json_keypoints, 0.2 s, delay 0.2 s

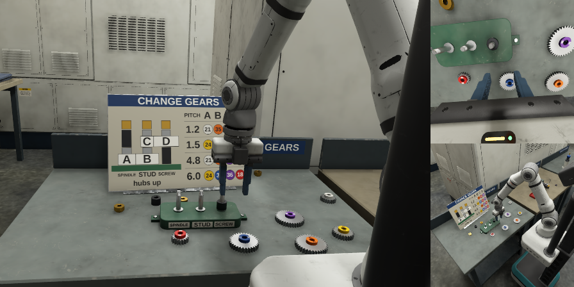R 454 177 967, 0 0 -100, -1 -100 0, 44. Base. Camera -316 355 1306, 95 -16 -28, -15 -99 6
{"arm": {"points": [454.4, 177.1, 1087.5, 454.5, 208.8, 967.4, 454.0, 145.0, 967.5]}, "base": [0.0, 0.0, 0.000]}

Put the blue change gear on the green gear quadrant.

{"arm": {"points": [392.8, 160.7, 1047.2, 391.7, 191.6, 926.9, 392.1, 127.9, 927.4]}, "base": [0.1, 0.0, 0.000]}
